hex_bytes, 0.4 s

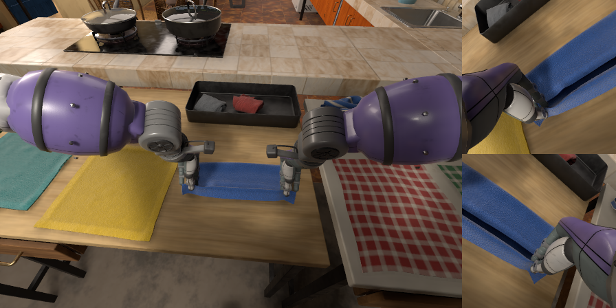R 140 448 279, -1 94 -33, 5 33 94, 0, tips 14 36 126, 20 52 126, 4 50 126, -12 47 122. L -102 448 294, -1 94 -33, -5 -33 -94, 0, tips 15 -35 125, 23 -51 126, 4 -51 125, -13 -48 122. Base. Head 0 49. Camera 1305, 0 75 66, 100 0 0

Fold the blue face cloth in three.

8078F47B190B8117F8FFF8008008008008008008008008008008008008047207B46E98007FFFFF800800800800800800800800800800800800800800800800800
